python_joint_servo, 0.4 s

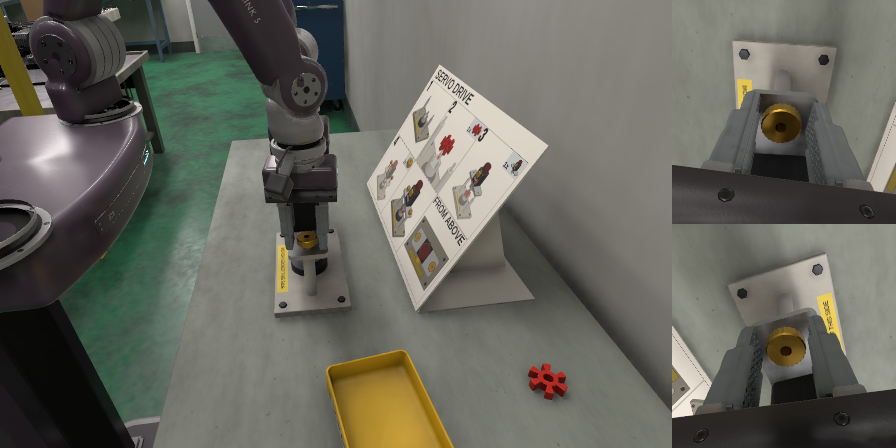R joints -22 19 34 101 -1 27 -60, 386 -60 125, 0 -1 -100, -99 14 0, 38. L joints -16 19 32 103 0 26 -82, 392 97 124, -1 1 -100, 99 -14 -1, 38. Torso joints 784. Base. Camera 378 -579 489, 8 83 -55, 99 -12 -4
right.servo_j([-0.380, 0.335, 0.588, 1.758, -0.010, 0.466, -1.039])
right.gripper.move(0.038)
left.servo_j([-0.274, 0.340, 0.563, 1.801, -0.008, 0.445, -1.429])
left.gripper.move(0.038)
torso.move(0.784)
base.move(0.000, 0.000, 0.000)

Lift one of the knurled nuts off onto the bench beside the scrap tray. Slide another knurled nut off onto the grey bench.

right.servo_j([-0.385, 0.328, 0.594, 1.766, -0.002, 0.459, -0.492])
right.gripper.move(0.000)
left.servo_j([-0.274, 0.344, 0.561, 1.792, 0.001, 0.446, -1.988])
left.gripper.move(0.000)
